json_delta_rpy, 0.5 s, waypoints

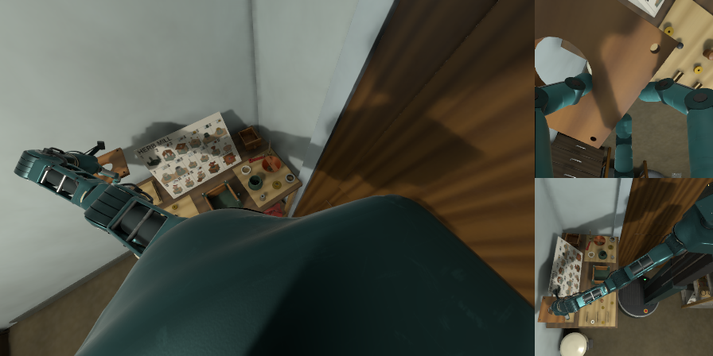R 652 308 1098, 4 0 -100, -100 -1 -4, 44, tips 0 -42 153, 21 12 148, -21 12 148. Base. Camera 84 -34 1702, 38 -25 -89, -55 -84 0

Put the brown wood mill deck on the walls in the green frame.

{"arm": {"position": {"x": -74.5, "y": -96.1, "z": -56.2}, "rotation": {"roll": -0.3, "pitch": -1.1, "yaw": -34.0}, "grip": 0.20, "thumb": {"thumb_x": 0.0, "thumb_y": 25.1, "thumb_z": -8.0}, "index": {"index_x": -12.4, "index_y": -7.4, "index_z": -5.9}, "middle": {"middle_x": 12.0, "middle_y": -7.0, "middle_z": -5.9}}}
